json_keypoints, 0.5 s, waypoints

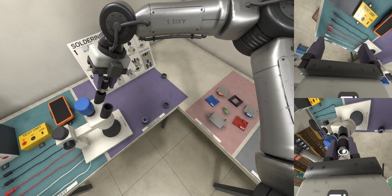R 486 -2 299, -6 50 -87, 11 -86 -50, 30. L 460 459 254, 0 0 -100, 56 -83 0, 94. Base. Camera 222 -28 576, 48 -22 -85, -42 -91 0
{"right": {"points": [493.2, -61.6, 402.9, 483.4, 19.3, 311.3, 488.8, -23.5, 286.5]}, "left": {"points": [460.2, 459.3, 373.8, 492.0, 412.3, 253.7, 428.0, 506.6, 253.9]}, "base": [0.0, 0.0, 0.000]}

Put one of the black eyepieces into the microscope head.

{"right": {"points": [492.9, -58.9, 395.8, 484.3, 10.3, 297.6, 486.4, -6.8, 287.4]}, "left": {"points": [460.2, 459.3, 374.0, 491.8, 411.9, 254.0, 427.9, 506.3, 254.0]}}
